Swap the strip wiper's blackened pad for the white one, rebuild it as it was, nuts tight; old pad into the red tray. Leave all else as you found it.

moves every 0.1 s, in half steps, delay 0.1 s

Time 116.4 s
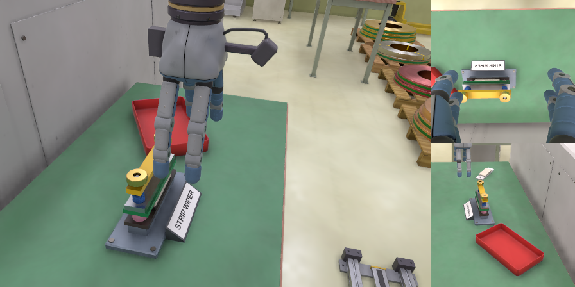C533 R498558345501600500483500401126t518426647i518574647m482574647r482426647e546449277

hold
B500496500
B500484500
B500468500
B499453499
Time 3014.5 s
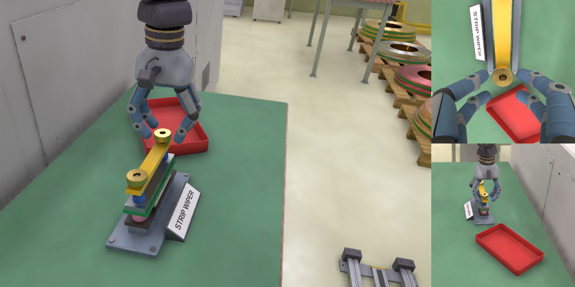C533 R485576380500600500404500527040t519472646i518528647m482528647r482472646e538457325

R513500488498616500500
R511500487498618500500
R507500487500592498500
R503500494500548498500
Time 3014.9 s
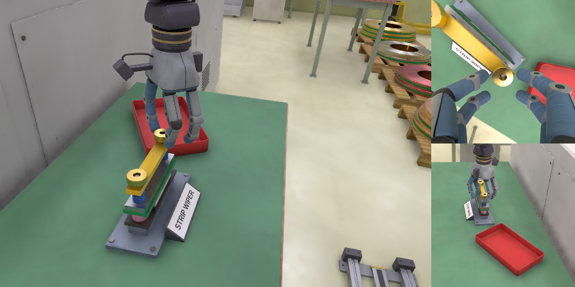C533 R487576377499600500462500593040t519472646i518528647m482528647r482472646e540456323

R500500498500514500500
hold
hold
Rt500503500i500496500m500496500r500503500
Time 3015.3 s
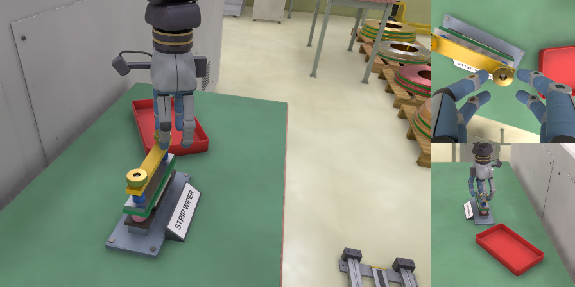C533 R488576377500600500474500596040t519472646i518528647m482528647r482472646e540455323

Rt500506500i500494500m500495500r500507500
Rt500509500m500495500r500510500
Rt500504500i500494500m500495500r500505500
Rt500504500i500495500m500495500r500505500
Rt500502499i500495498m500496499r500503499
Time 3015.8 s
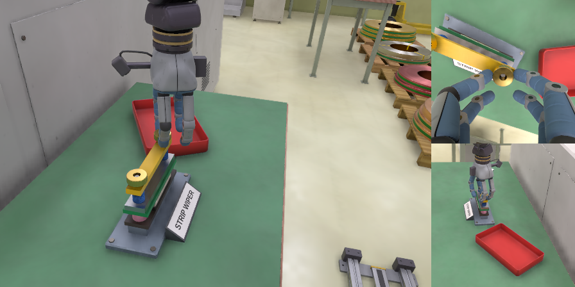C533 R488576377500600500474500596028t519479646i518523647m482522647r482480646e540455323

Rt500507498i500489496m500491497r500509497
Rt500511496i500483493m500486494r500514494
R500500500500496500500
R500500502500486500500t500512496i500482494m500490497r500510497
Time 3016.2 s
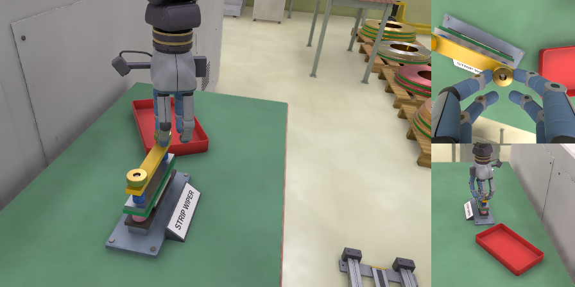C533 R488576377500600500474500596025t519480646i518521646m482514644r482487644e540456323

R498498504500468500500m500496499r500504499
R497498506500448500500
R495500509500428500500m500497499
R493500511500410500500
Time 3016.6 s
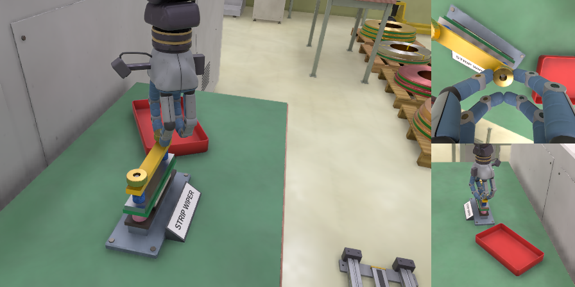C533 R487576378500600500449500586024t519480646i518520646m482507642r482494642e539456324

R489500511502400500500t499510497i500484495m500499500r500501500
R485500508502394500500
R485498508502394500500t499509497i500485495m500501500r500500501
R487500506500394500500t499508497i500488496m500501500r500499500
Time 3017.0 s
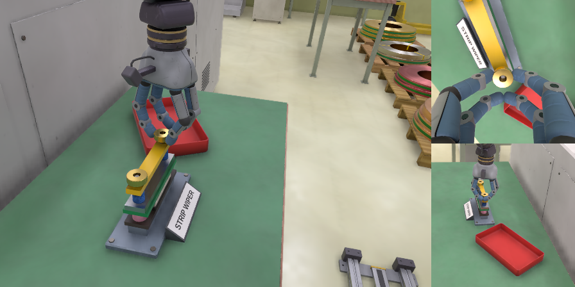C533 R484576379500600500406500533024t519480646i518520646m482507642r482493642e538457325

R484500502500394502500i501489497m500502501r500498501
R484500500500394502500t499507498i501491497m500503501r500497501
R484498498502394502500i501491497r500497501
R485500494502394500500t499508497i501489496m500501500r500499500
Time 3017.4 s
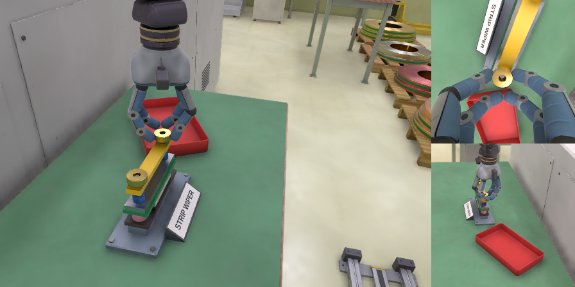C533 R482576380500600500404500470024t519480646i518520647m482509643r482492643e537458326

R485498492502394500500t499509497i501489496m500499499r500501499
R488500487500394500500t499509497i501490497m500499500r500501500
R492500485500394502500t499510496i501487496m500497499r500502499
R492500487502394502500t499512496i501485495m500495498r500505498
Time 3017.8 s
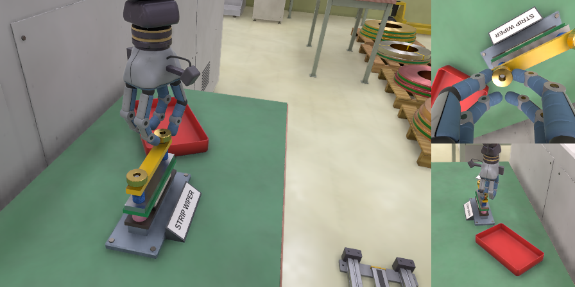C533 R480576378500600500457500410024t519479647i518520646m482510643r482491643e535458325

R498500484502394500500i501485495
R498500484500394500500i501485495m500497499r500503499
R498498484500402502500i501486495m500499500r500501500
R505500487500420502500t499511496i501487495
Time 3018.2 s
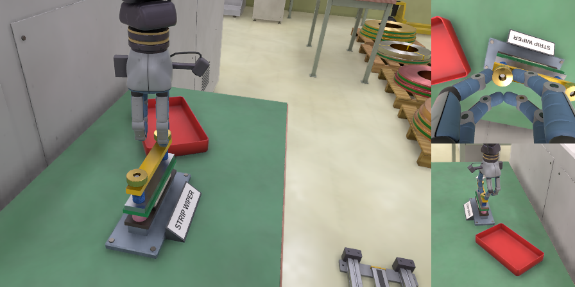C533 R479576375500600500529500404024t519480646i518520646m482507642r482494642e535457323

R505500491500446500500t499510496i501487496m500501500r500499500
R504500498500474500500t499510497i502488497m500501501
Rt499509497i502489497
Rt499510497i502488496
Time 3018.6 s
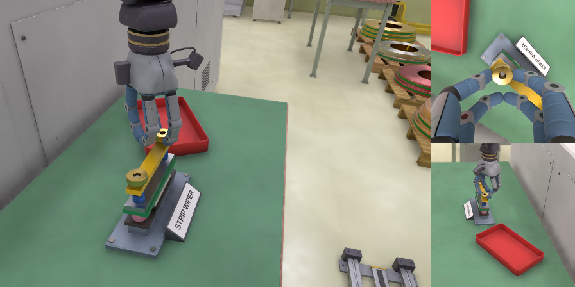C533 R479576373500600500558500418024t519480646i518520647m482508643r482493642e536457322

Ri502488496
R500500500500502500500t500505498i501494498
R500500500500508500500t501500500i500500501
R498500502500520500500t500499500i500501500m500501500r500499500
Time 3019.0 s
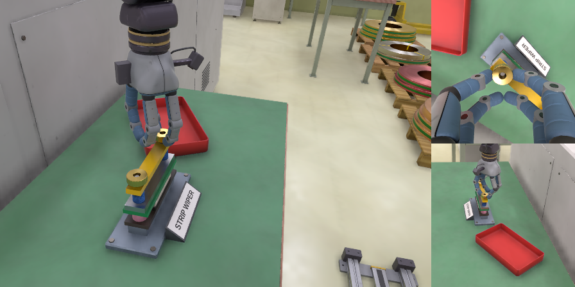C533 R479576373500600500557500418025t519479647i518520647m482509643r482493642e536457322

R498500504500534500500
R497500508500558498500t500499500i500501500m500502500r500498500
R498500514500588498500i500501500m500502500r500498500
R498502516498608500500t500496500i500505500m500506501r500494501
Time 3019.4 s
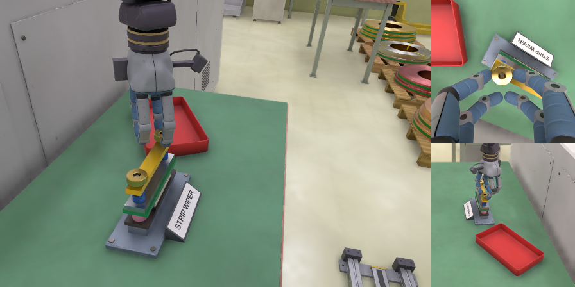C533 R479576375500600500519500402029t519477647i518522647m482510643r482491642e535458323

R502500518498614500500t500493500i500507500m500514502r500486503
R504500518500616500500t500494499m500515502r500485503
R508500515500616500500t500498499m500512502r500487503
R512500513500616500500t500501500m500507502r500492502
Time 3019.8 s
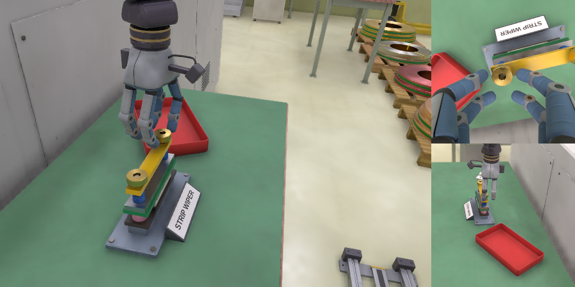C533 R480576378500600500443500418041t519471646i518528647m482524645r482477645e535458325

R513500511498616500500i500500499m500504501
R515500508498616500500
R517502506498614500500r500498500
R518500502498614498500r500499500
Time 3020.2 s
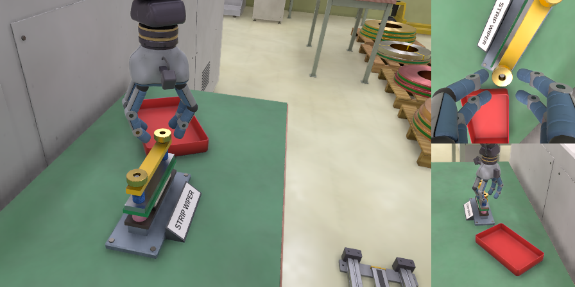C533 R483576380500600500401500485040t519472647i518528646m482528646r482473646e537458326

R518500498500616498500
R515500494500616500500
R515500492500616500500
R513500488498616500500
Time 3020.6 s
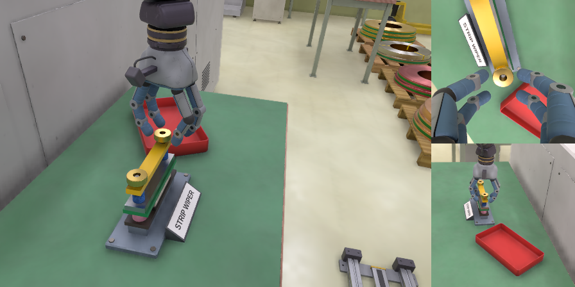C533 R486576379500600500421500561040t519472647i518528646m482528646r482472646e539457325

R511500487498616500500
R506502485500614500500
R504500483500614500500
R500500482498616500500
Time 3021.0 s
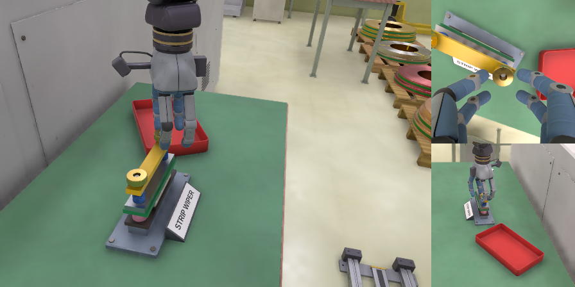C533 R488576376500600500489500599040t519472647i518528646m482528646r482472646e540455323

R498500482498616500500
R494500485498616498500
R490500485500616498500
R486500487500616500500
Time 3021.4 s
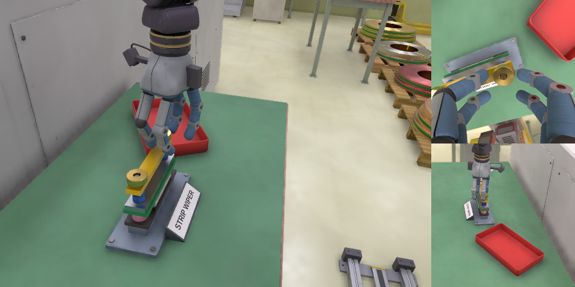C533 R487576373500600500565500576040t519472647i518528646m482528646r482472646e540455321

R485500490500616500500
R485500494498616500500
R483502496498616500500
R482500500498614500500
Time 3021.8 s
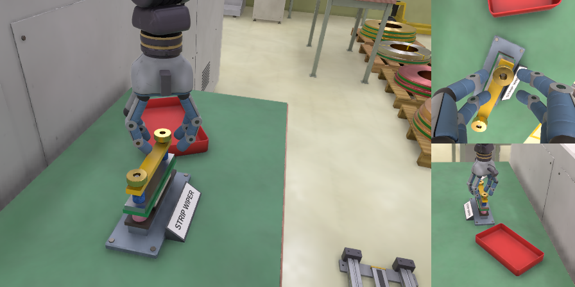C533 R484576371500600500599500515040t519472647i518528646m482528646r482472646e539455321

R482500502500614500500
R486500504500592500500
R494500503500550500500
hold
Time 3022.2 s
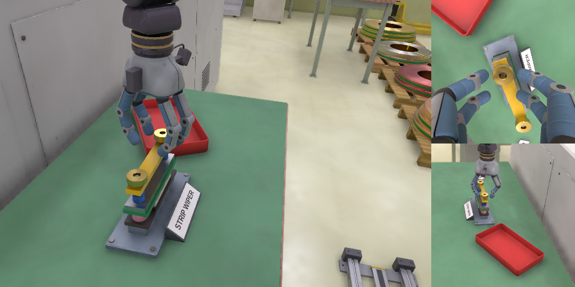C533 R481576372500600500585501448040t519472647i518528646m482528646r482472646e537456321

hold
hold
Rt500504500i500497500m500497500r500503500
Rt500505500i500494500m500493500r500505500
Rt500505500i500490500m500495500
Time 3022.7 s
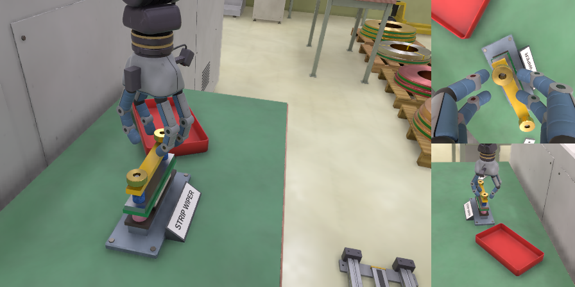C533 R481576372500600500584500446035t519475647i518526646m482526646r482474646e537456321

Rt500505500i500496500m500495500r500505500
Rt500505500i500496500m500495500r500505500
Rt500501500i500501500r500505500
Rt500503499i500495499m500497499r500503499
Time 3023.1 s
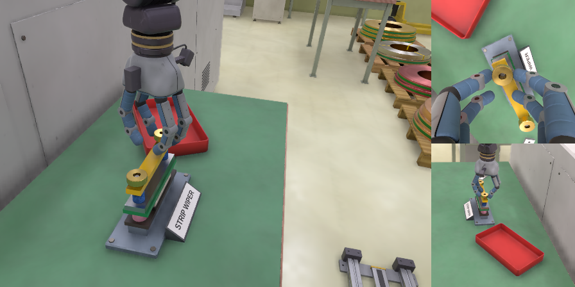C533 R481576372500600500584500446027t519479647i518522647m482519646r482480646e537456321

Rt500507497i500488496m500492497r500508497
Rt500512496i500482494m500487495r500513495
Rt500512496m500488495r500512495
R500500500500494500500t500513496i500482494m500491497r500509497
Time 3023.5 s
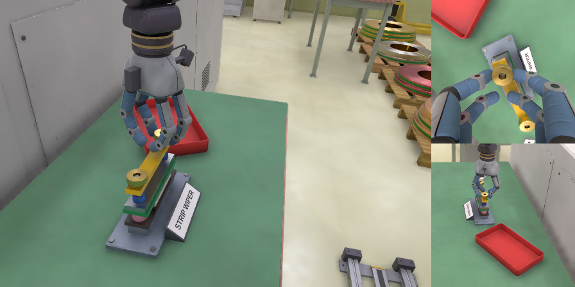C533 R481576372500600500584500446024t519479647i518520646m482509642r482491642e537456321

R502500498500486500500
R504500498500470500500
R508500497500450500500i500483494m500499500r500501500
R510500497500426500500t499511496i500485495m500501500r500500501
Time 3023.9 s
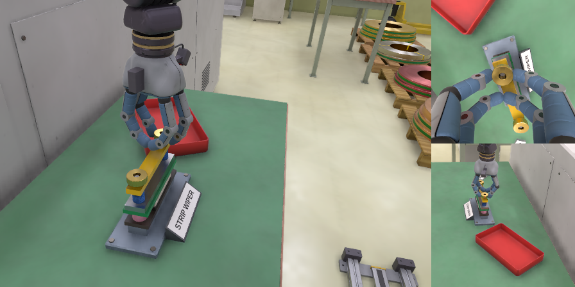C533 R482576372500600500593500464024t519480647i518520646m482507642r482493642e537456321

R514500498502402500500t499509497i500487496m500502501r500498501
R516498502502388500500t499508497i500488496m500503501r500497501
R517498506502382500500t499507498i500488497r500497501
R515500508500382500500i500489497m500503501r500497501
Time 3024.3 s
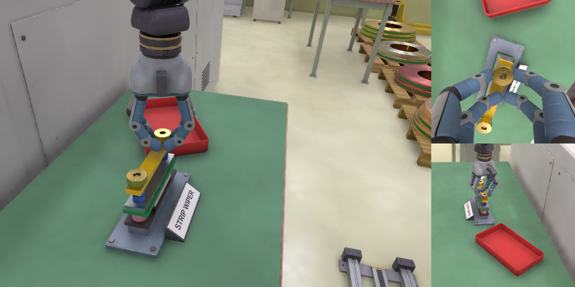C533 R485576372500600500593500536025t519480647i518521647m482509643r482490643e539455321

R515500510500380500500m500502501
R512500515500382500500i500488496
R510500515500382502500
R506500515500382502500
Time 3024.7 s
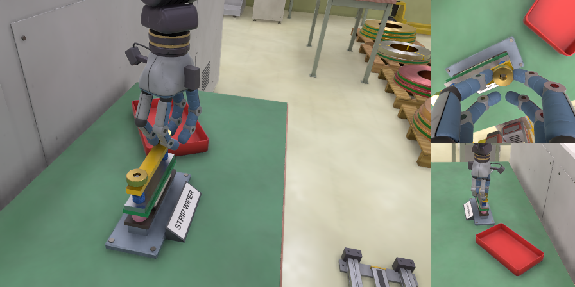C533 R487576374500600500537500593024t518480647i518521647m482511644r482489644e540455322

R502498516502380500500
R496500519502380500500t500507498i500489497
R496500517502382500500m500501500r500499500
R492500515500382500500t500506498
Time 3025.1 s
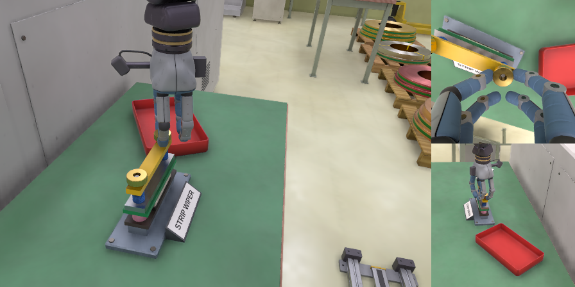C533 R487576378500600500457500590024t519480647i518520647m482511644r482489644e540456324

R491500513502382500500i500490497
R487500512500382500500t499505498i500491497m500502501r500498501
R483500508502380500500t499506498i500490497m500501500r500499500
R483500506502380500500t499507498i500487496m500498500r500502500
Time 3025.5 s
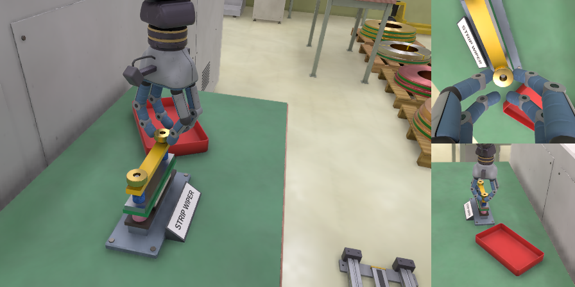C533 R485576380500600500405500530025t519479647i518520647m482512644r482487644e538457326

R482500500500382500500t500509497i500486496m500496499r500504499
R482500498500382500500t500511496i500485494m500495498r500505498
R483500494500382502500t500510496i500486495
R485498490502382502500t499509497i500488496m500501500r500499500
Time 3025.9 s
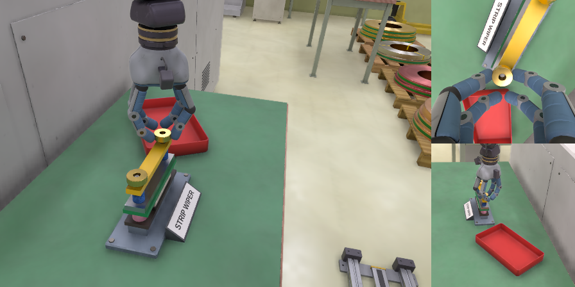C533 R481576379500600500413500450023t520480647i518519646m482508643r482492643e536458326

R485498490502382502500t499508498i500490497m500503501r500497501
R490500485502380500500
R492500485500382500500t499509497i500489496m500501500r500499500
R496500482500382500500t499508498i501490497m500501501r500499501
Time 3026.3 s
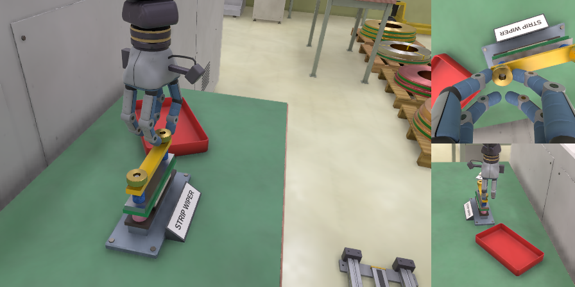C533 R479576377500600500478500403025t519479647i518520647m482511643r482489643e535458324

R500500482500382500500
R502500482502394502500t499509497i501489496m500499500
R505500487502414500500t499508497i501489497m500500499
R505500491500444500500t499507497i501491497m500501500r500499500
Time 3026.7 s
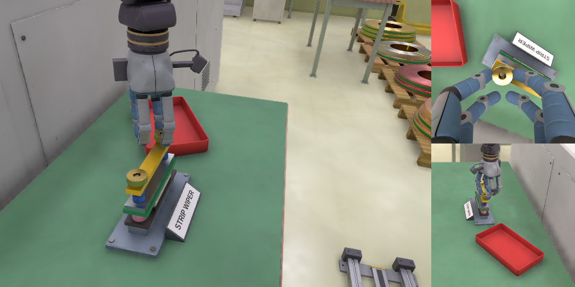C533 R479576374500600501548501412025t519479647i518520647m482510644r482488644e536457322

R502500496500474500500t499507498i501492498m500503501r500498500
Rt500507498i501491497m500501501r500499500
Rt500511497i501487496m500496499r500504499
Rt500512496i501485495m500494498r500506498
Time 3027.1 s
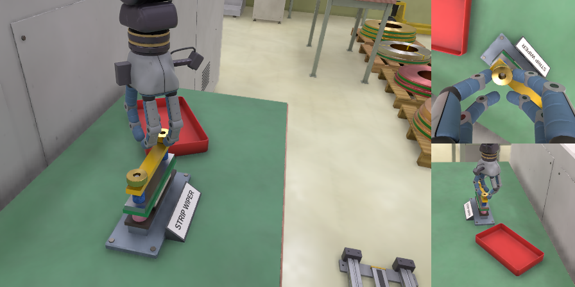C533 R480576373500600500558500418024t519479647i518520646m482512644r482488644e536457322

R500500500500502500500t500506498i500492498m500498499r500503499
R498500502500508500500t500499500i500501500m500503501r500497501
R498500502498520500500m500505501r500495501
R496500504498536500500t500499500i500501500m500505501r500495501
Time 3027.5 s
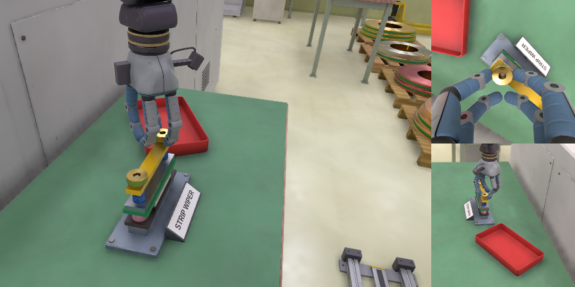C533 R479576373500600500552500415027t519478647i518521647m482511644r482489644e536457322

R497500508500558500500t500499500i500501500r500496501
R497500512500582500500t500499500i500501500m500503501
R500500516500600500500t500495500i500505500m500506501r500494501
R500500516498608500500t500493499i500507499m500512501r500489501
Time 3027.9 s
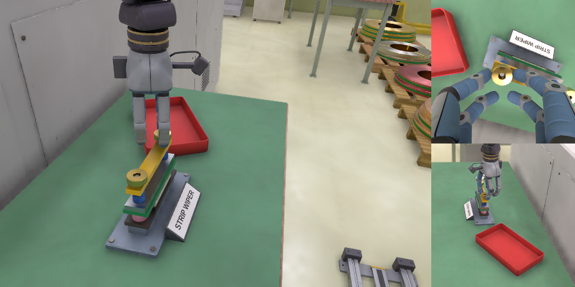C533 R479576376500600500502500400031t519476647i518523647m482515645r482485645e535458324

R502500516498608500500t500495500i500506500m500512502r500489502
R506500515498608500500t500499499i500503500r500491501
R510500513500608498500m500505501
R514500513500608498500
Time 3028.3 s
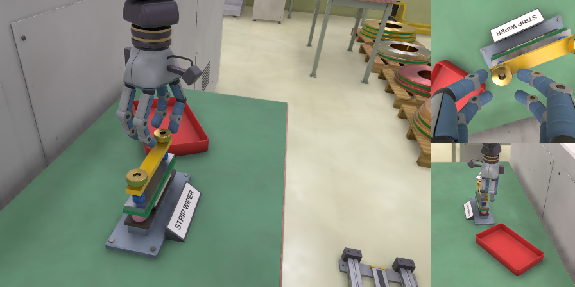C533 R480576379500600500433500426040t519472646i518528647m482526646r482473646e536458325

R513502509500608500500
R515500506498608500500
R516500502498608500500
R518500502500608500500
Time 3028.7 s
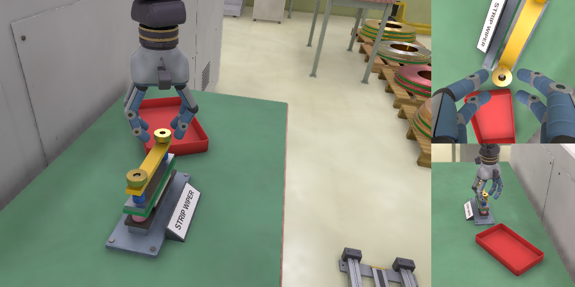C533 R482576380500600500401500483040t519472646i518528647m482528646r482473646e537458326

R516500498500608500500
R513500494498608500500
R513500490498608500500
R513500488500608500500
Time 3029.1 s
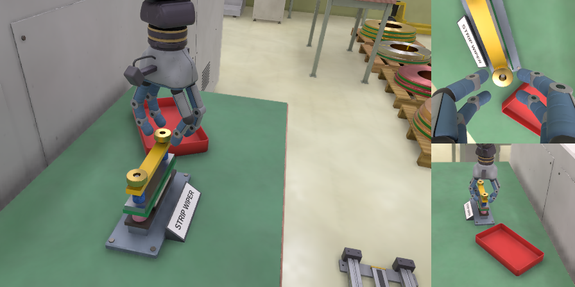C533 R486576379500600500422500563040t519472646i518528647m482528646r482473646e539457325

R509500491500584500500
R505500495500544500500
hold
R500500500
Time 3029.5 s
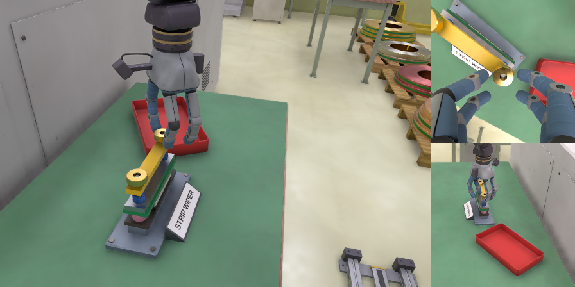C533 R487576378500600501452499588040t519472646i518528647m482528646r482473646e540456324

hold
Rt500503500i500496500m500497500r500503500
Rt500506500i500495500m500495500r500506500
Rt500509500i500495500r500504500
Rt500504500i500495500m500495500r500504500
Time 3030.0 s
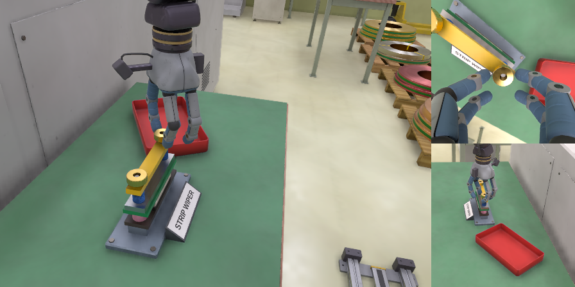C533 R487576378500600501451499587030t519477646i518524647m482524646r482477646e540456324

Rt500504500i500495500m500496500r500504500
Rt500499500i500495500m500496500
Rt500501500i500498499m500499500r500501500
Rt500505498i500492497m500494498r500505498
Rt500510497i500486495m500488496r500511496
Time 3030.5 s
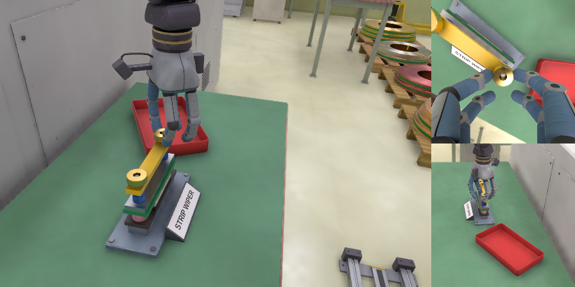C533 R487576378500600501451499587027t519478647i518522647m482520646r482480646e540456324

Rt500512496i500483494m500485495r500514495
R500500500500496500500m500489496
R498500502500486500500t500512496i500482494m500493498r500507498
R496500504500470500500m500497499
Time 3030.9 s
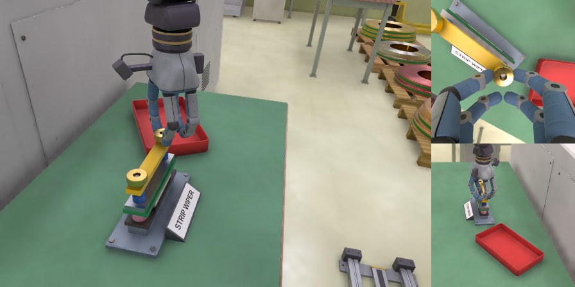C533 R487576378500600501450499586024t519480646i518521646m482506642r482492642e540456324

R495500507500450500500
R491500507500428500500
R489500507500406500500i500484495m500499500r500501500
R487498508502394500500t499511497i500485495
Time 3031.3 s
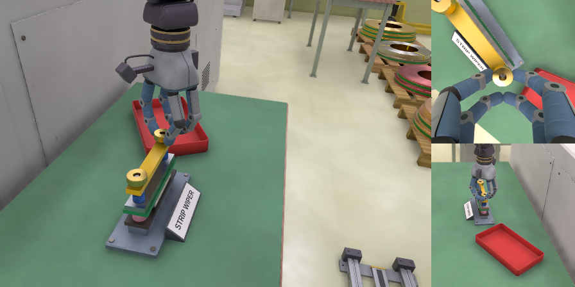C533 R486576379500600500425500567024t520480646i518520646m482506642r482493642e539457325

R487498508502388500500t498509497i500486495m500501500r500499500
R485498506502388500500t498508497i500488496m500502500r500498500
R482500502500388500500t499507498i501491497m500504501r500496501
R484500500502388502500t499506498i501492498m500505502r500496502
